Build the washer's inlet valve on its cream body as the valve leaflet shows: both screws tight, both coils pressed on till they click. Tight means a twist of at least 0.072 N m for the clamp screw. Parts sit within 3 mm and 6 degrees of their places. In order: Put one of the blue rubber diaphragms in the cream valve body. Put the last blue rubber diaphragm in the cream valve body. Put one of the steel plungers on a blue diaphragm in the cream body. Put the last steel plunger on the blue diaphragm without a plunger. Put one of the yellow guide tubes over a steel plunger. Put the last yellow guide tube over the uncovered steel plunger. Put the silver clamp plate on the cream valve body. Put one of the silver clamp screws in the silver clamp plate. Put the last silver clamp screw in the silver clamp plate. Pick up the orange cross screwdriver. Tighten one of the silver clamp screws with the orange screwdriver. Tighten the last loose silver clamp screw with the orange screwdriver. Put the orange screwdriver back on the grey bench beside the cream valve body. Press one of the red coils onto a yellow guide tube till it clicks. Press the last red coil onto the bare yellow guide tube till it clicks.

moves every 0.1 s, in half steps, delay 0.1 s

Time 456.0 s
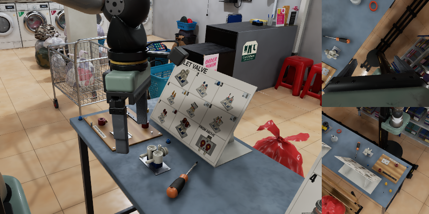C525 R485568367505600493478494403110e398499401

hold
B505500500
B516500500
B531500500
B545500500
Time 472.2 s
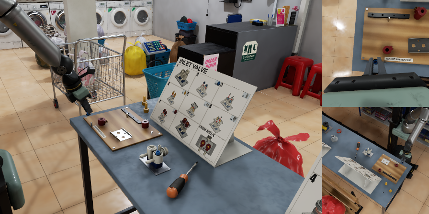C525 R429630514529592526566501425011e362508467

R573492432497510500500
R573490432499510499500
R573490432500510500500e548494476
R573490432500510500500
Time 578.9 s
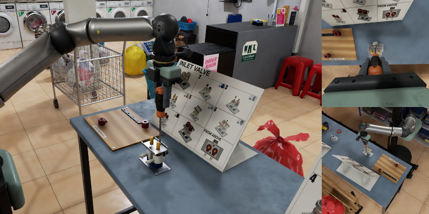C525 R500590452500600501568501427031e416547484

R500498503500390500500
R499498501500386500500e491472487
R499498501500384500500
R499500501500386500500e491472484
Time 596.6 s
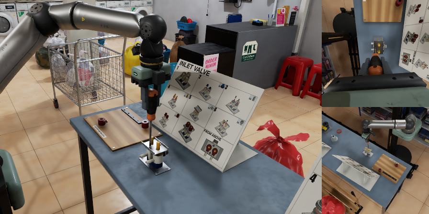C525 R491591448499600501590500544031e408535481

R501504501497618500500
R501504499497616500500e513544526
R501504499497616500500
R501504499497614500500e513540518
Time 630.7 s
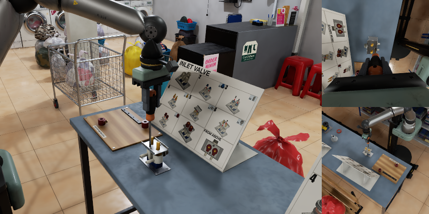C525 R491592447500600500419501441031e403513454

R497506503499602501500
R499506501501610501500
R499506501501612501500e503520537
R500506503501612501500
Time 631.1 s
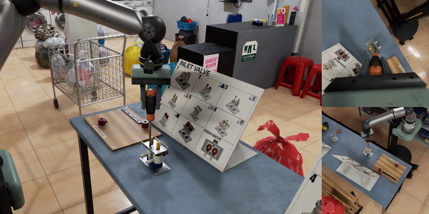C525 R491592447500600501402500518031e403516460

R498506504499612501500
R500506503500612500500e505526541
R500506503500614500500
R501506504500614500500
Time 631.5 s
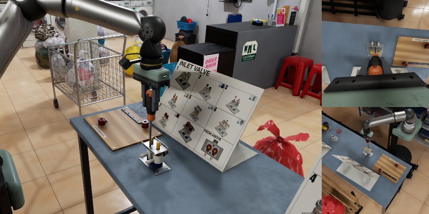C525 R491592447500600500449500586031e404522469

R500506503500612500500e508532539
R501506501500612500500
R501506501500614500500e511538536
R501506501500614500500
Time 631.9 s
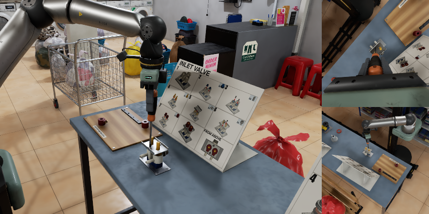C525 R491592448500600500532500595031e406529476

R501506501500612500500e511538533
R501506501500612500500
R501506501499614499500e511540530
R501506501497612500500
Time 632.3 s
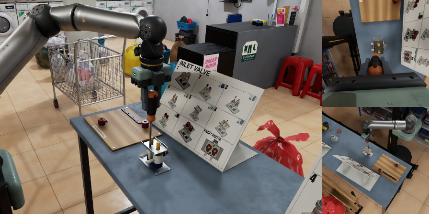C525 R491592448500600501593500538031e408537483

R503506500499612501500e514542525
R501506499500614500500
R501506499499612499500e513540521
R500506500497602500500
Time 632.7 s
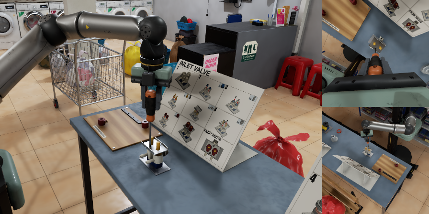C525 R491592448500600501590500456031e411545487

R500506500499592501500e510534515
R500506497499580501500
R500506500499568501500
R500506500499554501500
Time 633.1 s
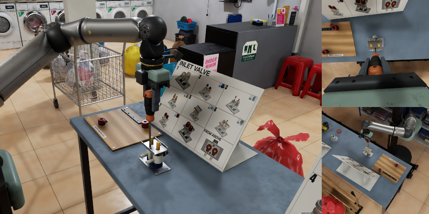C525 R491592447500600501554501416031e413549489

R499506499499540501500
R499506499500522500500
hold
hold
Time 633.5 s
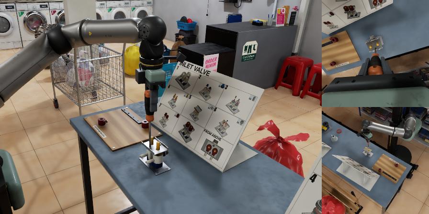C525 R491592447501600501534501406031e413550489

R500506500499504501500
R500504500
R500502500499496501500
R499496499500488500500
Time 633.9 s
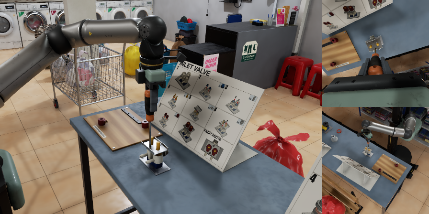C525 R491592448500600500535500406031e413550489

R499484499
R500470500
R501450499500498500500e492456475
R503438495504496499500e489440464
